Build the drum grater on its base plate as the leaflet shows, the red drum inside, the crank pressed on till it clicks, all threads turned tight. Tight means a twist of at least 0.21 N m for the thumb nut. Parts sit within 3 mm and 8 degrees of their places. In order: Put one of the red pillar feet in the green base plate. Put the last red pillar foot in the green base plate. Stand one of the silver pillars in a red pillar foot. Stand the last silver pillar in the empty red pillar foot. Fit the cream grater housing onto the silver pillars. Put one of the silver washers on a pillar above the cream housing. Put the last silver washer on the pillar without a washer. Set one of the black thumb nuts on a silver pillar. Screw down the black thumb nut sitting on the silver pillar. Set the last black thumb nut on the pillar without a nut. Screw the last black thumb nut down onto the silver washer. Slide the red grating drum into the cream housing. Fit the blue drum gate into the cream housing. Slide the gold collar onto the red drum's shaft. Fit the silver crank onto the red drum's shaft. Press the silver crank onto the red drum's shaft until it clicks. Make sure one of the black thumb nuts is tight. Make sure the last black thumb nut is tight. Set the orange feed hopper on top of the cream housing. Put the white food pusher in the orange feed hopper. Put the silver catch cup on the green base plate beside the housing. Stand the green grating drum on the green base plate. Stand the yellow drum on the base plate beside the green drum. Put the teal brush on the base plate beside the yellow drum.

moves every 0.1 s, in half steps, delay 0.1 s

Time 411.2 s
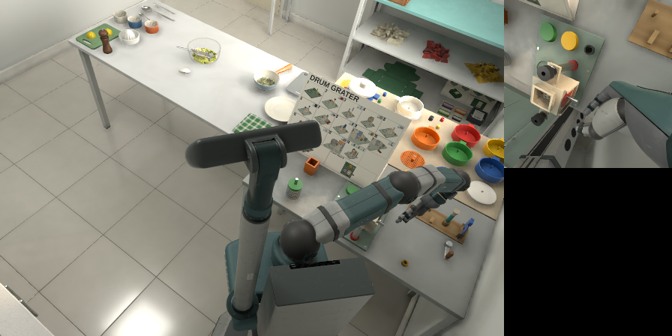C552 R650790428416521450513597519009t515530625i515564625m506544574e617718409

hold
R520498504507498492500t500493500i500507500
R543498504516494480500t500492500i500508500
R567498507524490468500
R585498509529488459500
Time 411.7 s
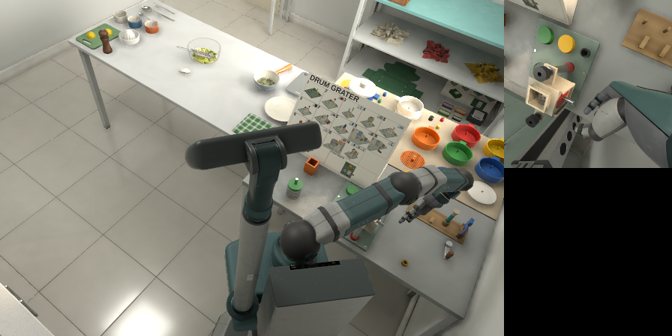C552 R654790428418529450519595524016t515525625i515569625m506544574e618717408

R593498509530486455500
R595498510529482452500
R595498512527482450500
R595498512526482447500
R593500509522480446500
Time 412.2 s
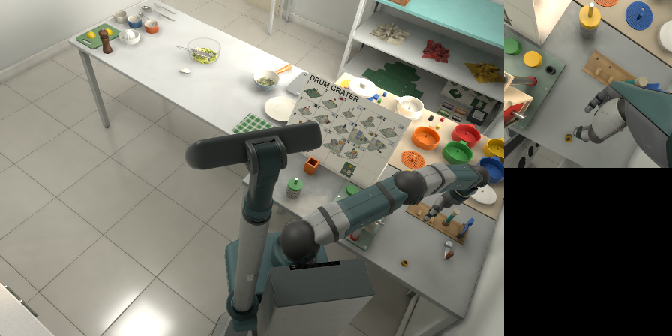C552 R679791431444569453547572551021t515522625i515572625m506544574e617711405

R593500509520480446500
R593502511518480445500
R591504510515482444500
R591504508513482443500
R589506508511482443500
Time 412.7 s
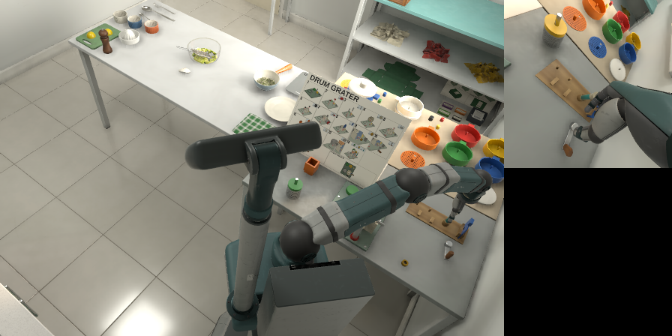C552 R705793434491592462562535570021t515522625i515572625m506544574e616704401

R583506508508484446500
R571508508505488454500
R550506507504492466500
R530504503502494478500
R516502503502496488500
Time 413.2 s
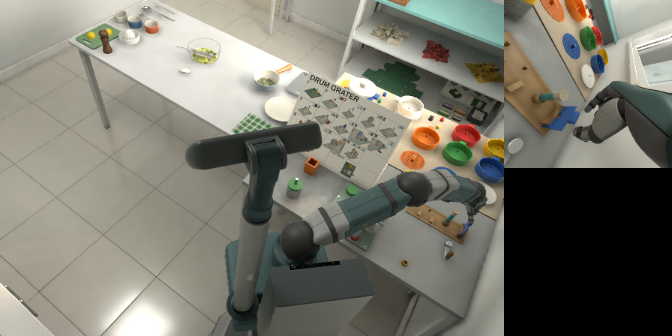C552 R726794436533589469562504579021t515522625i515572625m506544574e618707400

R508502502500498494500
hold
hold
hold
hold
hold
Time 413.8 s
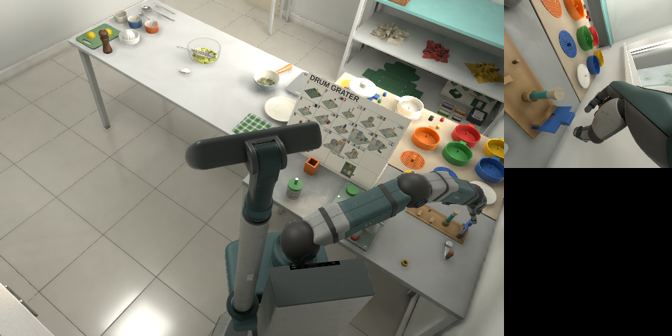C552 R728794436539587470560500580021t515522625i515572625m506544574e618708400

R501514498
R501528498
R500536500
R500534500t500504500i500495500
R500524500
R500514500t500502500i500498500
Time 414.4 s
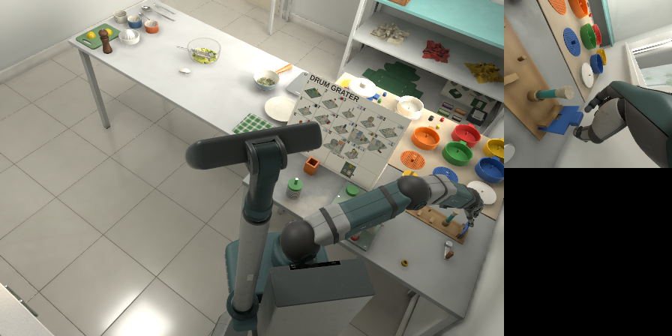C552 R728801436539587470560500580020t515522625i515572625m506544574e619712401

Rt500506499i500497499
Rt500501500i500499500
Rt500505500i500496500
Rt500502500i500499500
Rt500506499i500495499m500500499
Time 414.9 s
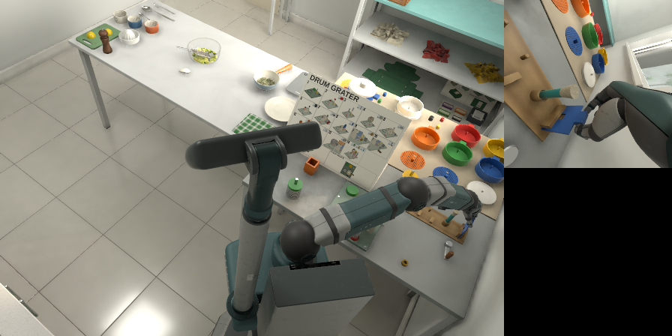C552 R728802436539587470560500580013t515527625i515568625m506544574e620713401

Rt501509497i501492498m500500497
Rt501510497i501491498
Rt500511497i501489497m500500497
Rm500500497
Rm500500497
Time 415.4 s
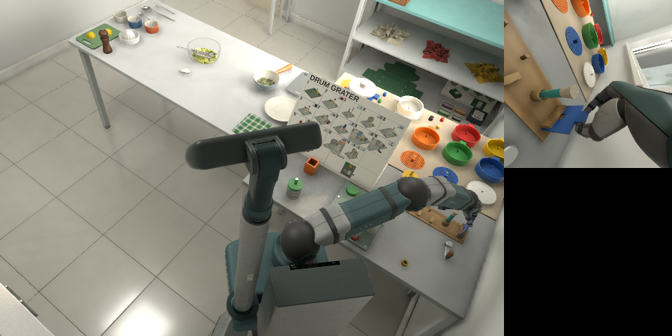C552 R728802436539587470560500580011t515529624i515567625m506544571e620713401

Rt501510498m500500497
hold
Rt501511497i502489497m500500497
R500496500m500500497
R500476500m500500497
R498454499m500500497
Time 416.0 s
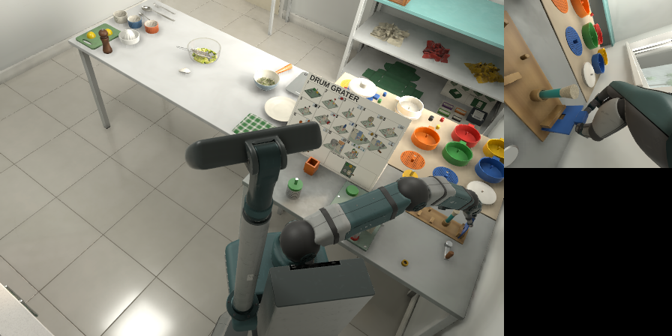C552 R728802436539587470560500580011t515529624i515567625m506544566e620713401

R490438497
R477430493
R451426483
R423424473
R403428467
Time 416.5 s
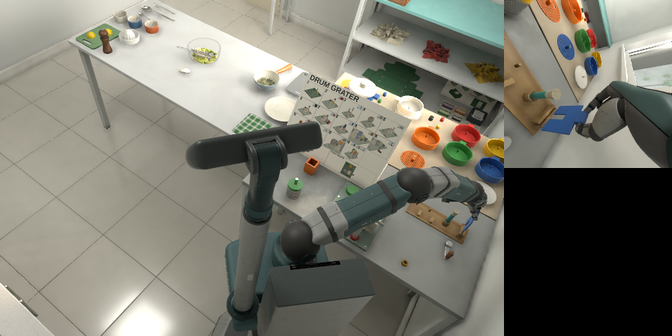C552 R723787435540587470560500580011t515529624i515567625m507544563e614698399

R396434465
R394442462
R392444462
R391446461499500502500
R391446461
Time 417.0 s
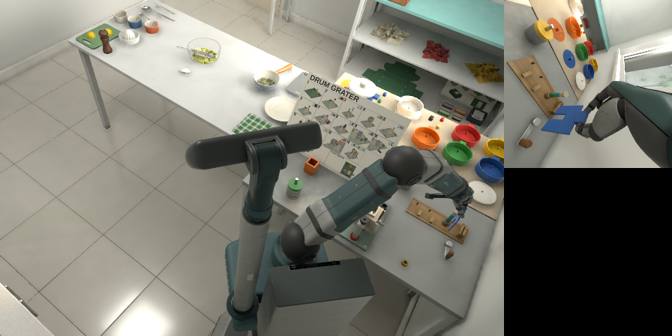C552 R697770426540587471560499580011t515529624i516567625m507544563e594671392

R392446462
R392446462
R394446462
R400446464
R421456472
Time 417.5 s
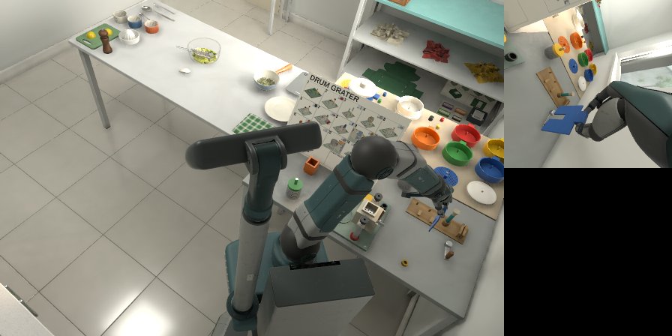C552 R669756416540587471560499580011t515529624i516567625m507544563e567655382

R445470482
R472484490
hold
hold
hold
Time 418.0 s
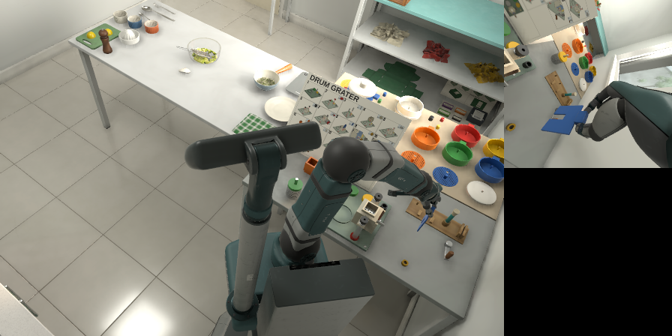C552 R656749412540587471560500580011t515529624i516567625m507544563e552651377

hold
B500500501
B500500506
B501500516
B502500528
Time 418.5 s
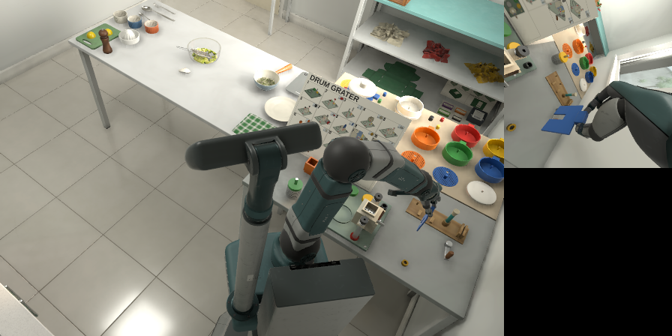C552 R656749413540587471559500581011t515529624i516567625m507544563e552651377

R499500502500498500500 B502500540
B502500550
R499500502 B503500559
R499500502500500500500 B504500567
B504500573
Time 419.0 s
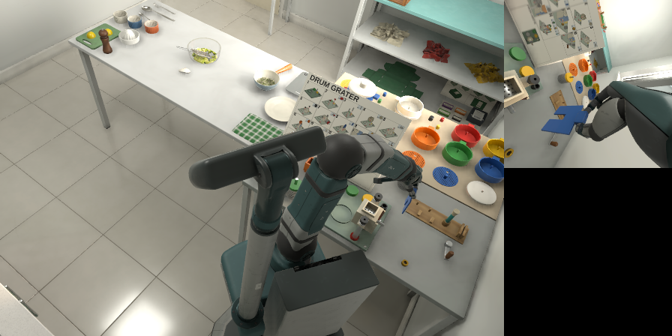C552 R644749432544587478544500590011t515529624i516567625m507544563e549651379

B504500578
B504500580
B504500582
B504500581
B504500579
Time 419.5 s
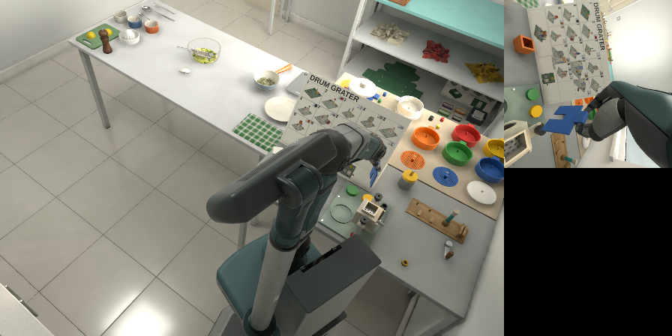C552 R618749460549587492517500599011t515529624i516567625m507544563e543651382

B504500575
B504500569
B503500562
B503500553
B502500544
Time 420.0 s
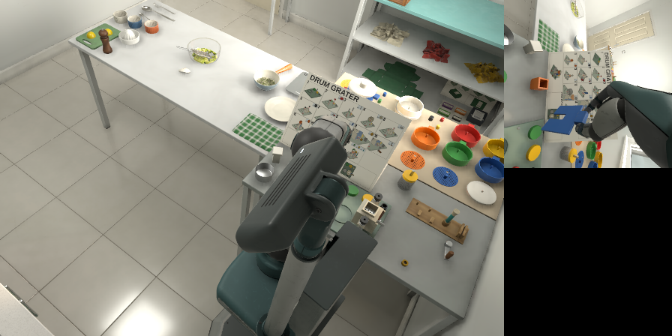C552 R590749477549587504491500600011t515529624i516567625m507544563e536651383

B502500533
R500500500 B501500521
R502500499 B501500509
R502500499 B501500497
Rt502511497m500501500 B502500484
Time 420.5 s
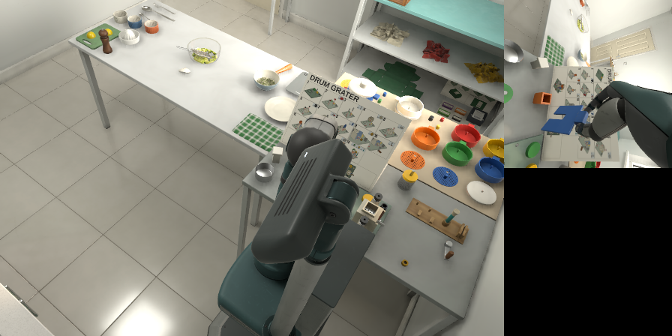C552 R580749481549587508483500599011t515529624i516567625m507544563e533651382

B504500471
R500498500 B506500459
B508500448
R502500499 B510500439
B511499432
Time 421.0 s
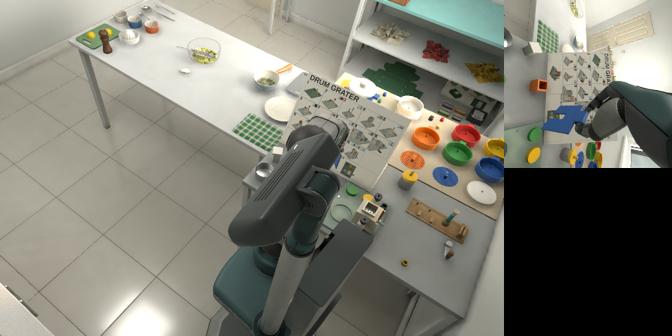C552 R593749477549587502496500600012t516529624i516567625m506545563e534651385

B512499426
B512499422
B513499420
B513499419
B513499420
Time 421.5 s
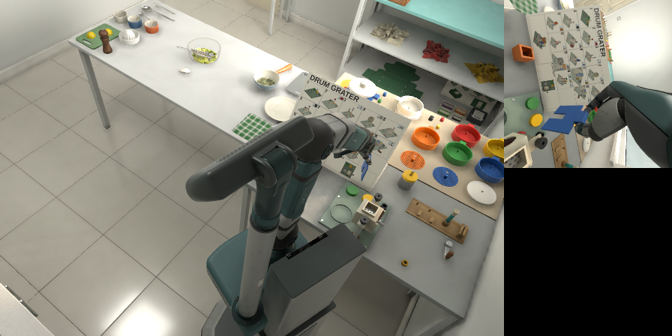C552 R617749463548587488524500597012t516529624i516567625m506545563e535651390

B512499424
B511499430
B510499438
B508499447
B507500457
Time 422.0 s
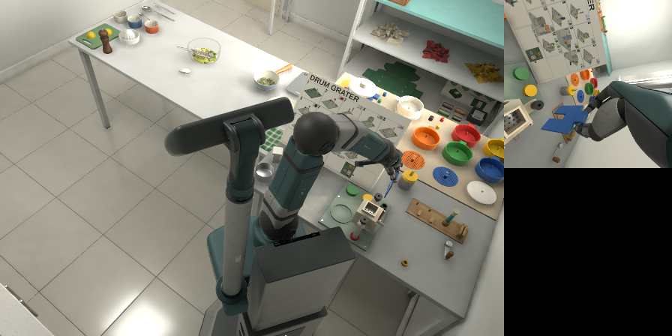C552 R636749444543587476548500588012t516529624i516567625m506545563e538651395

B505500468
R500500500 B503500480
hold
R500498500
hold
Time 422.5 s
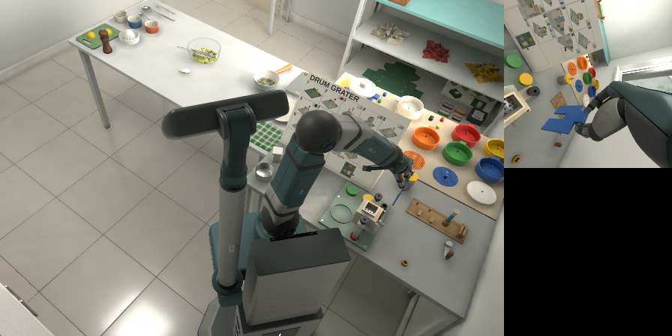C552 R641749437541587473555500584012t516529624i516567625m506545563e539651396

hold
hold
hold
R490526492503502499500
R480554486504504495500
R471580481507506494500
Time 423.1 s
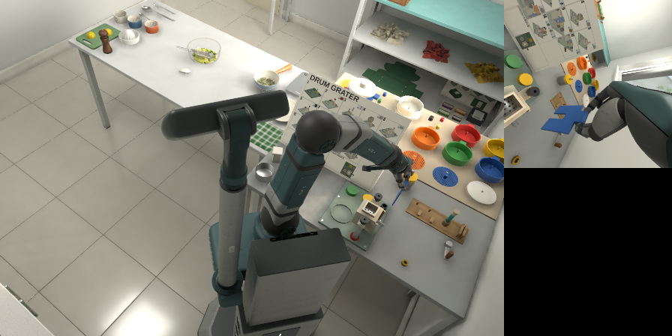C552 R640751437541587473555500584012t516529624i516567625m506545563e540651397

R468586478507506492500
R475570482507504494500
R483544487503504497500t500511497i502488497
R492524493
R497512497
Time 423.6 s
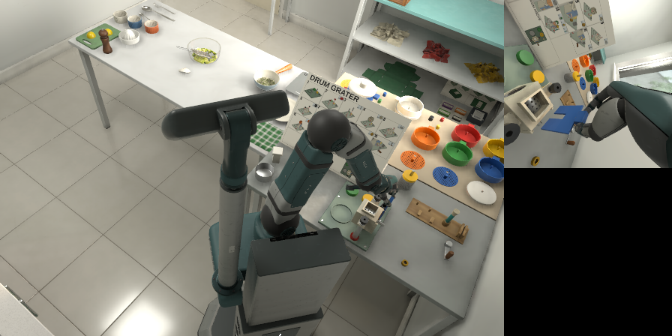C552 R633768433545586476558492581012t516529624i516567625m506545563e547653399

R498504499500500500500
hold
hold
hold
hold
R500502500502502501500
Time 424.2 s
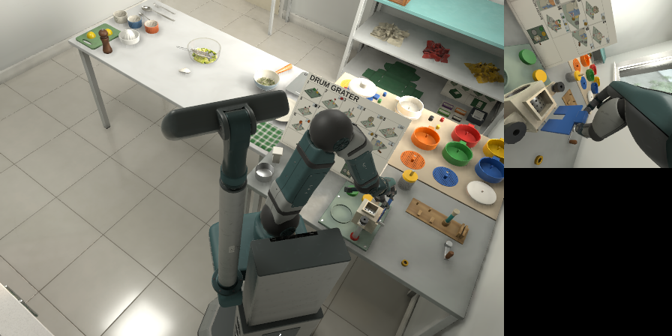C552 R633770432545586476559492581012t515529624i516567625m506545563e548653400

R500504500504504499500
R498506499
R500508500
R500508500
R500508500
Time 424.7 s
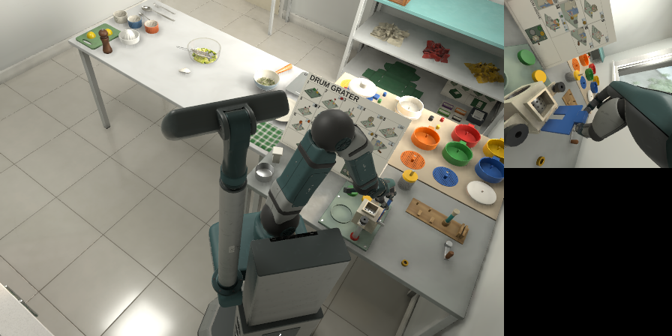C552 R633771432544587477560491580012t515529624i516567625m506545563e549653400

R500506500
R500504500
R500502500
R498502499
R497504501
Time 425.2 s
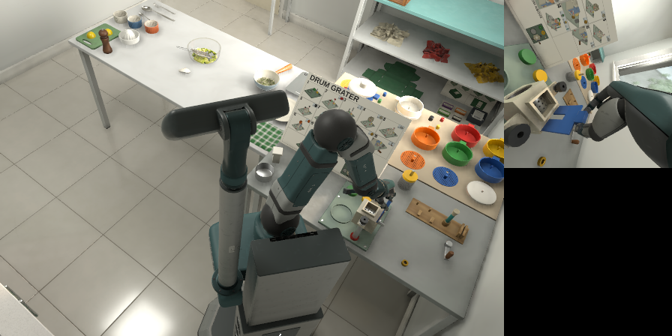C552 R633773432544587477560491580012t515529624i516567625m506545563e551654401

hold
R500502500
hold
R499502497
hold
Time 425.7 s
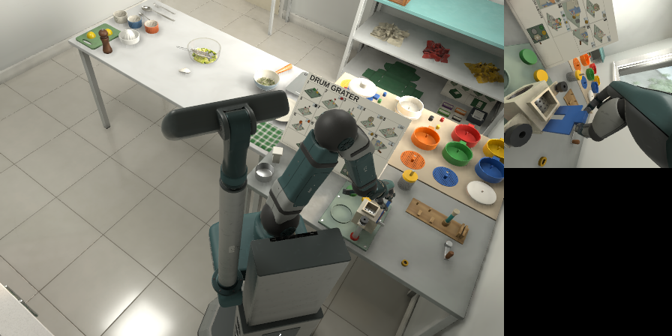C552 R633773432544587477560491580012t515529624i516567625m506545563e551654401

R498502499
R500502500t502511498i501488497
R500504500
R500504500
R500504500
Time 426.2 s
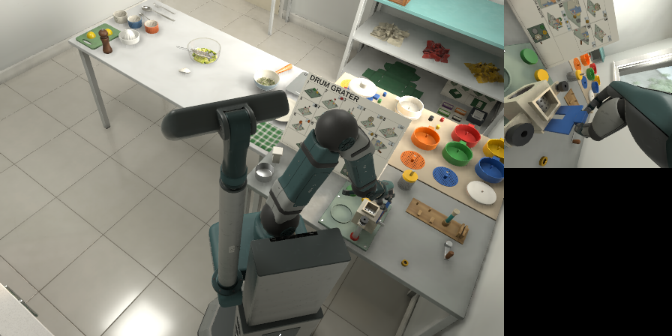C552 R632774432544587477560491580012t516528625i516566625m506545563e552654401

R502506501499500502500
R506508502498500506500
R507510505497500508500
R507508505497500508500
R507508505497500508500
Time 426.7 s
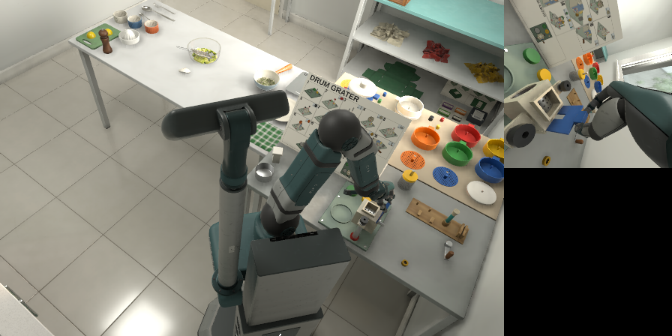C552 R633776432541588476560494580012t516528625i516566625m506545563e554655402

R508508503497500508500
R506510502
R502512501499500502500
R499512502
R499512502
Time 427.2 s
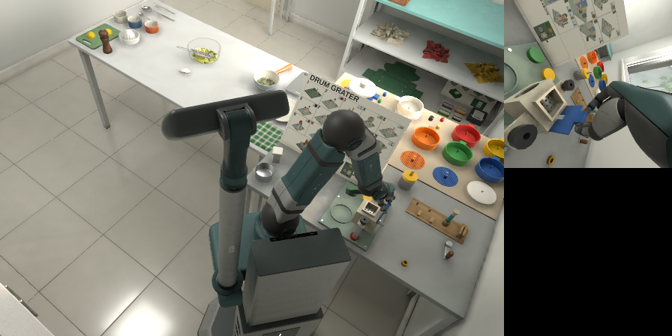C552 R634779433537589474560498580012t516528625i516566625m506545563e557656403

R499512502
R498512499
R498512499
R500512500
R499512502
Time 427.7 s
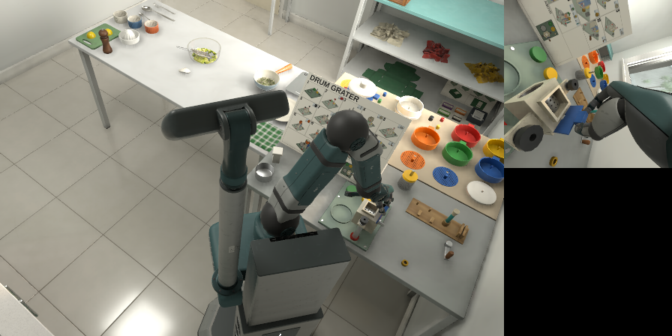C552 R634782433537589474560498580012t516528625i516566625m506545563e559657405

R499510502
R499510502
R500512500
R500512500
R499512502
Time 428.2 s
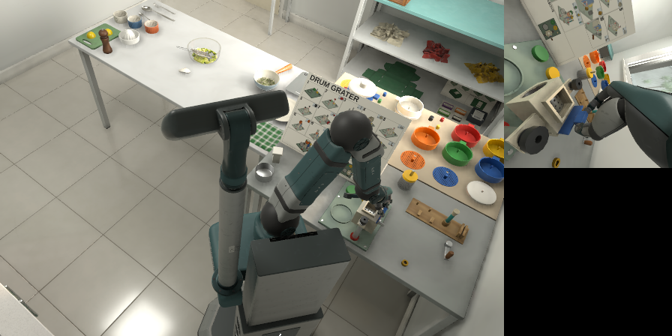C552 R634785433537589474560498580012t516528625i516566625m506545563e562658406

R497512501
R499512502500500500500
R500512500
R499512502
R497512501
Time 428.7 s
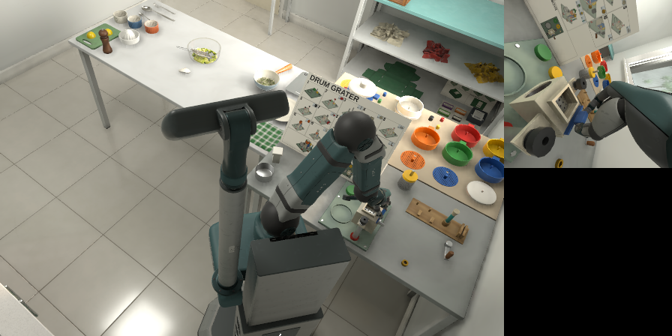C552 R634788433537589474560498580012t516528625i516566625m506545563e565660407

R499508502t500507498i500494498
R500504500t500501500i500499500
Rt500498500i500502500
Rt501496500i501504500
hold
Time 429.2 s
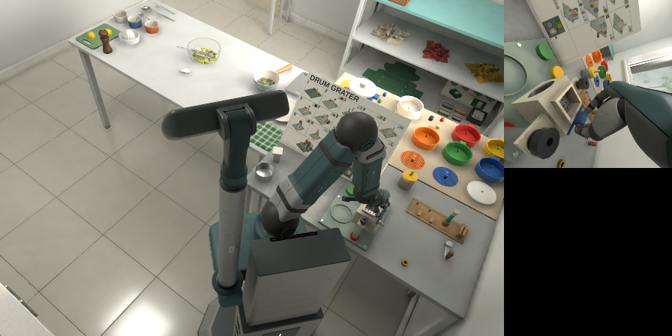C552 R634790433537589474560498580015t515527625i516568625m506545563e567661408

Ri500502500
Rt500497500i499500500m500499502
Rt499498500m500499506
Rt499499500
Rm500500506
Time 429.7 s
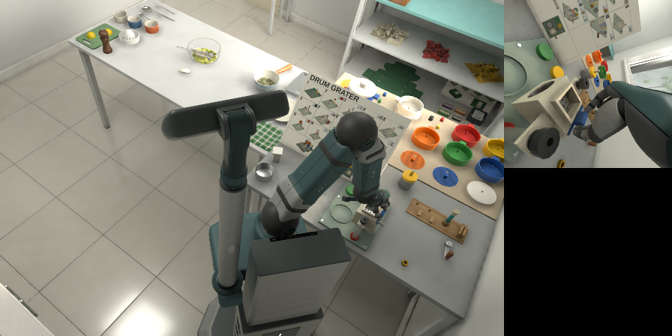C552 R634790433537589474560498580019t516523625i515570625m506544566e567661408

Rm500500506
Rm500500502
Rm500500502
R500494500m500500502
R501480498
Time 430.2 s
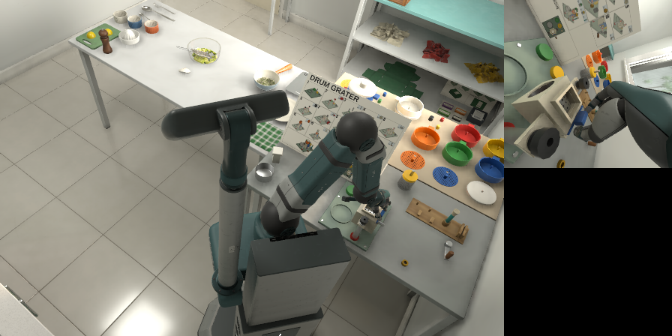C552 R634790433537589474560498580019t515523625i515570625m507544572e567661408

R508476490499500497500t500499500i500502501
R523490472496502494500
R540516455493504491500i500502500
R557538438490504486500
R563550427487504483500
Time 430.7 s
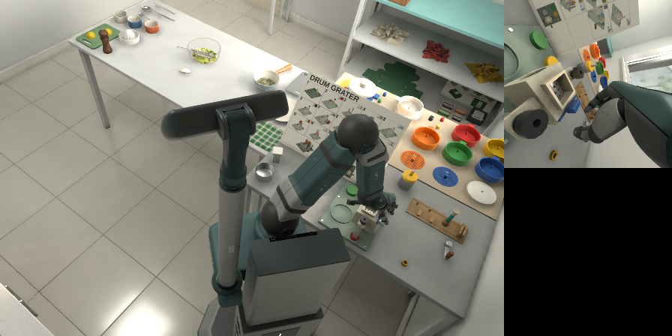C552 R640789427541586470561498579021t515522625i515572626m507544574e567661406

R564558423485504482500
R562566425485504484500
R560572428484504486500
R553574436486502486500
R540570449489502490500
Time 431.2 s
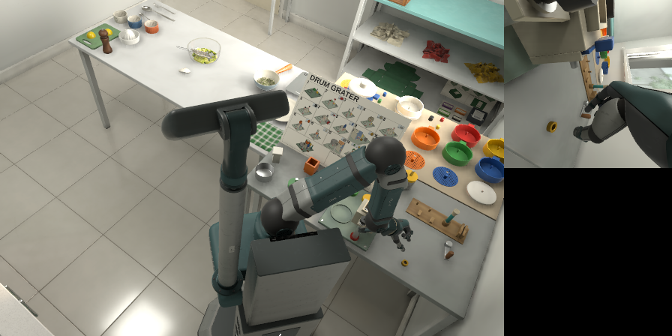C552 R656805408551575458564499577021t515522625i515573625m507544574e588675403

R526556465492502493500
R513538481
R505524493499500497500
R501512498
R500506500
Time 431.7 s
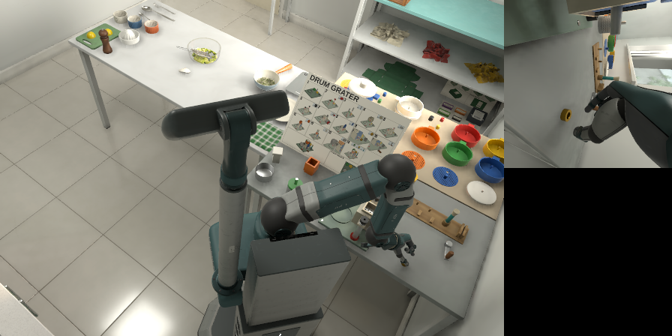C552 R661816402554571454565500576021t515522625i515573625m507544574e600689400

hold
R500500500
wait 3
R497514501
R496526501
R496532501
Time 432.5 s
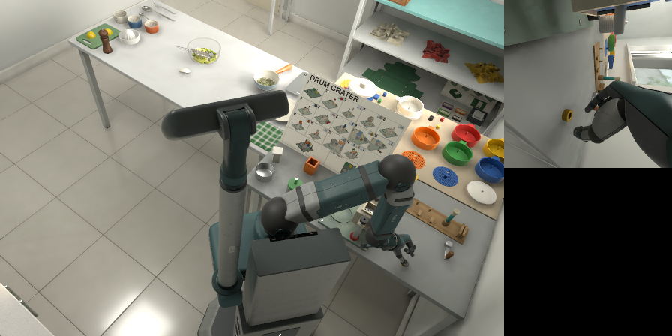C552 R661817402554571454565500576021t515522625i515573625m507544574e601690400

R500528500t500505500i500495500
R500522500
R500512500
Rt500504499
Rt500507498i500494499m500500498
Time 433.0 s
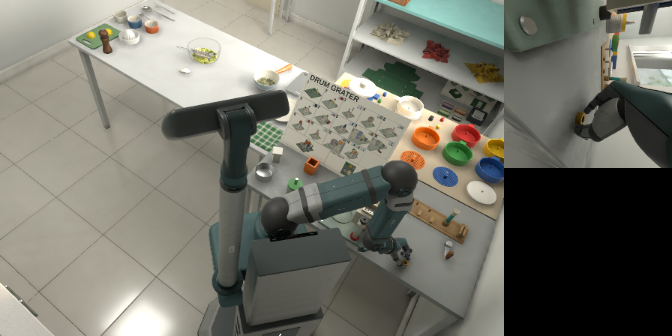C552 R661824402554571454565500576014t515526625i515568625m507544574e604696401

Rt500502500i500498500m499500500
Rt500504499i500495499m500500499
Rt500507498i501493498m500500497
hold
Rt501507498i501493498m500500497
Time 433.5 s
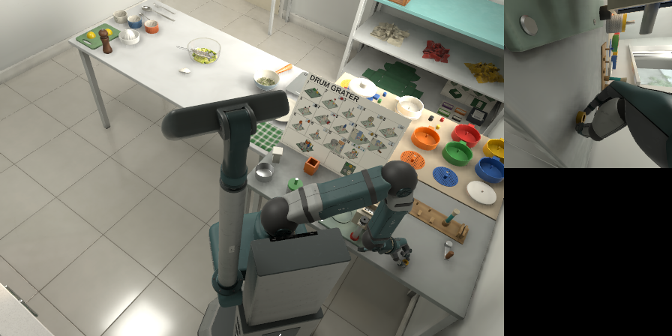C552 R661824402554571454565500576009t515530624i515565625m506544572e604696401

Rm500500497
Rm500500497
R499498502m500500497
R499484504501500504500
R498468506502502511500m500500497
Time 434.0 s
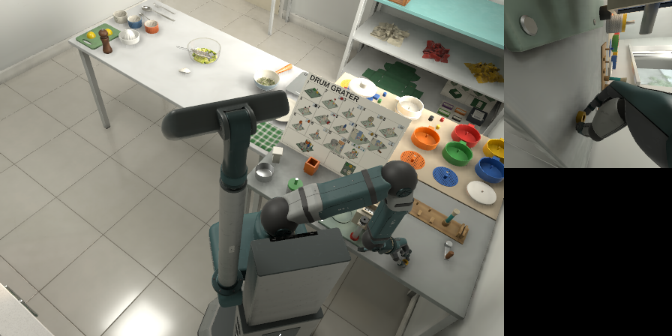C552 R661823402554571454565500576008t516531623i515565625m507544567e604696401

R495462513507506528500
R492468521509510544500
R490472526510514553500t500507499m500501498
R492476529509516557500
R491478531507518558500
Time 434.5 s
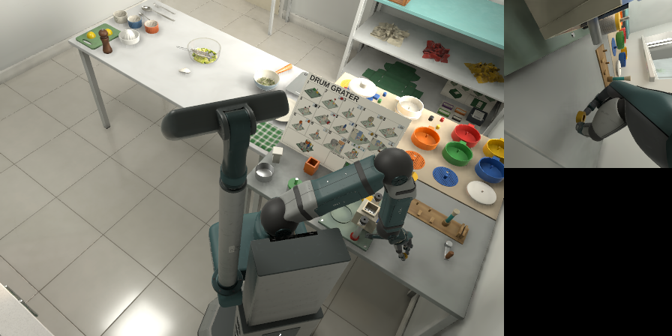C552 R658816406529585456567514572008t516531624i515565625m507544564e595683401

R491480531504520559500
R491482531500520558500
R490486533498522559500
R488488532494522557500
R489488530490522556500
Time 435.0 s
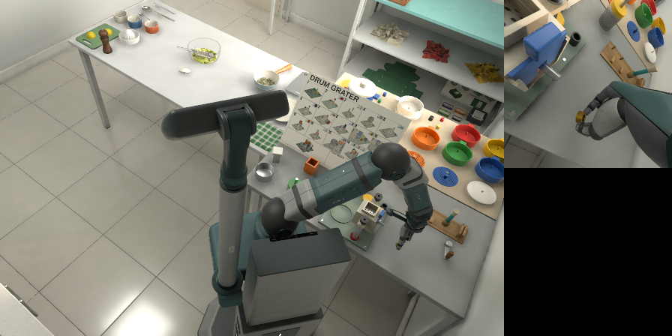C552 R654811414476588458564547561009t515531624i515565625m507545563e595684405

R489490530488522557500
R487490529484522556500
R487492529480522554500
R486492527479520552500
R487492525476518549500
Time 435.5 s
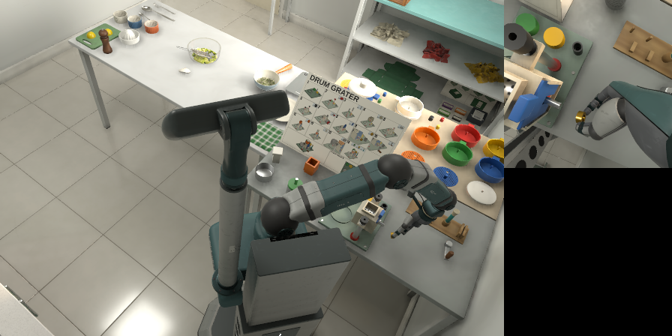C552 R650807422430559459543580542009t515531624i515565625m507545563e605703411

R488492521478516543500
R490494516483510530500
R492496510489506519500
R494498504494504511500
R497500501496502505500
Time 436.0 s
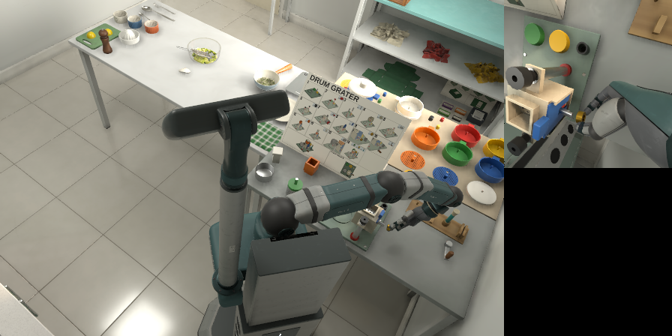C552 R646804427412527461518595524009t515531624i515565625m507545563e611726415

hold
R500500500499500502500
hold
hold
hold
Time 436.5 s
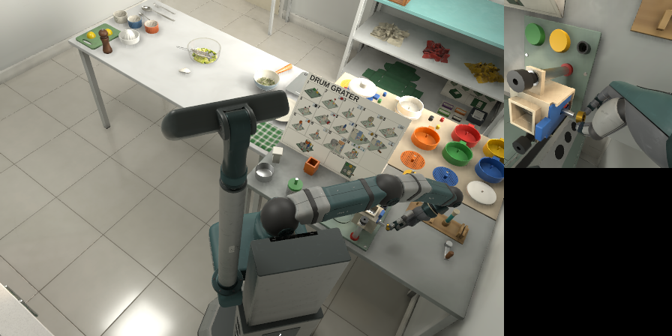C552 R646804427411523462516596522009t515531624i515565625m507545563e611729415

hold
R494500500
R489502502
R490500505
R492500505
R494500504497500501500
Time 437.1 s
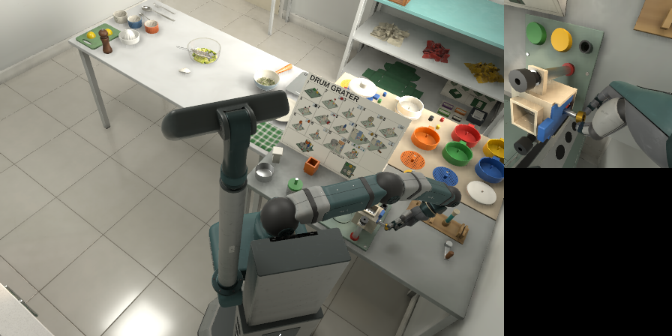C552 R644805428411523461516596521009t515531624i515565625m507545563e611727416

R495500502
R495500502
R495500502
hold
hold
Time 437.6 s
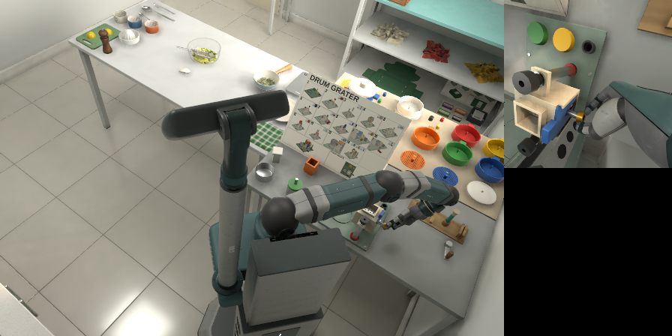C552 R643805428411522461515597520009t515531624i515565625m507545563e610726416

hold
hold
Rt500508498i501493499
hold
hold
